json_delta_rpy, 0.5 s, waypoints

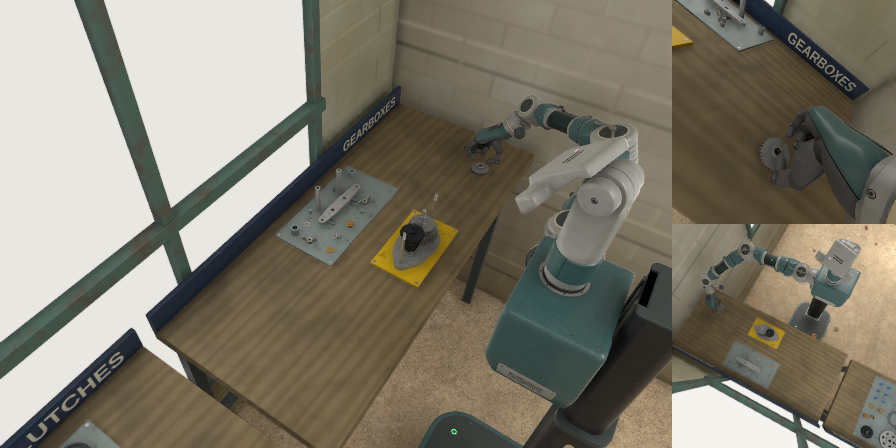R 401 -648 30, -3 14 -99, 98 17 0, 19, tips 17 23 106, 17 71 108, 6 43 74, -10 40 66, -21 39 60. Base. Camera 64 644 1091, 39 -56 -73, -82 -57 0

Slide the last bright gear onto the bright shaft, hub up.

{"arm": {"position": {"x": -0.6, "y": 0.1, "z": -26.1}, "rotation": {"roll": 0.1, "pitch": -0.1, "yaw": 0.1}, "thumb": {"thumb_x": -0.1, "thumb_y": 0.2, "thumb_z": 0.0}, "index": {"index_x": 0.0, "index_y": -0.1, "index_z": 0.0}, "middle": {"middle_x": 0.0, "middle_y": -0.2, "middle_z": 0.3}, "ring": {"ring_x": -0.1, "ring_y": -0.1, "ring_z": -0.5}, "little": {"little_x": 0.2, "little_y": 0.0, "little_z": 0.1}}}
